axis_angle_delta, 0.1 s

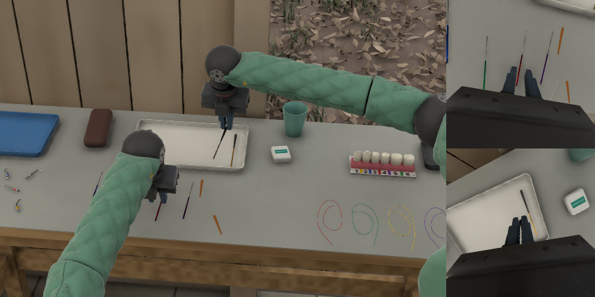R 943 -576 83, 13 -21 -97, -90 -44 -2, 6. L 910 -291 43, 20 -34 -92, -85 -52 0, 18. Camera 27 538 1069, 51 -62 -59, -77 -64 0

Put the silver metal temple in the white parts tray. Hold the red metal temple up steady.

right position: 2.8 -3.6 -2.1; rotation: -0.06 0.11 0.99 6.0; gripper: 0.0
left position: 0.2 0.0 -0.7; rotation: 0.05 -0.21 0.98 1.3
